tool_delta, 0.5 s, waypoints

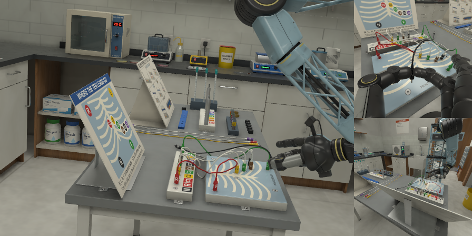R 312 392 1193, -76 42 51, 55 -1 83, 2, tips 0 -15 157, 30 96 176, 0 10 161, -30 96 176. Camera 1298, 2 24 97, 100 -9 0

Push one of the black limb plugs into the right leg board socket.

R493492498499500500498t500516489i500499500m500473480r500499500
